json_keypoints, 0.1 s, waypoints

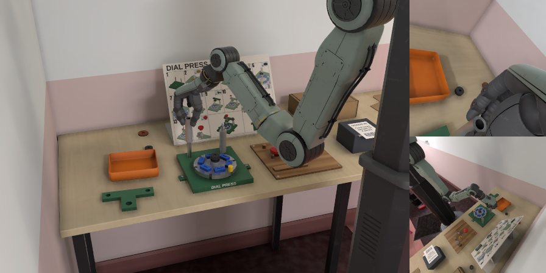R 636 124 939, 2 0 -100, 92 38 2, 13, tips 20 40 148, 31 73 150, 8 73 150, -14 52 67. Base. Camera -532 768 1588, 76 -45 -47, -52 -85 -1
{"arm": {"points": [633.9, 124.0, 1058.7, 620.9, 117.8, 938.4, 651.6, 130.5, 939.1], "thumb": [19.8, 40.3, 148.5], "index": [31.0, 72.6, 149.7], "middle": [8.4, 72.6, 149.7], "ring": [-13.6, 52.2, 66.9]}, "base": [0.0, 0.0, 0.000]}

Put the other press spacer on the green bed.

{"arm": {"points": [633.6, 124.5, 1041.3, 626.8, 120.9, 921.1, 645.6, 128.6, 921.5], "thumb": [21.9, 57.2, 143.3], "index": [29.1, 64.4, 146.9], "middle": [7.8, 65.3, 147.0], "ring": [-13.5, 51.3, 67.7]}}
